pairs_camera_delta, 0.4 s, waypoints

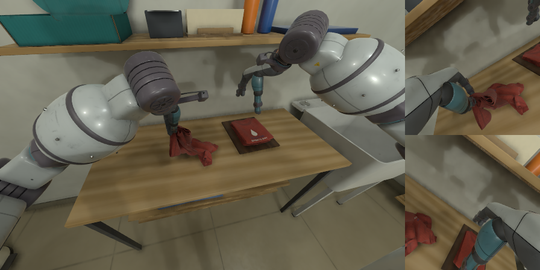R 187 -142 552, 0 73 69, -27 -66 70, 119, tips 21 -14 152, 30 130 154, 6 130 155. L -105 -17 495, -1 72 69, 27 67 -70, 0, tips 23 -64 149, 30 -84 154, 6 -56 151. Base. Camera 576, 0 -73 -68

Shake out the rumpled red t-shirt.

R: position x=+0 y=-4 z=-3 rotation rx=-0.5 ry=+0.0 rz=+0.0 | L: position x=+0 y=-3 z=-3 rotation rx=-0.5 ry=+0.0 rz=+0.0 thumb thumb_x=+1 thumb_y=-16 thumb_z=-8 index index_x=+0 index_y=+13 index_z=-3 middle middle_x=+0 middle_y=+3 middle_z=-2
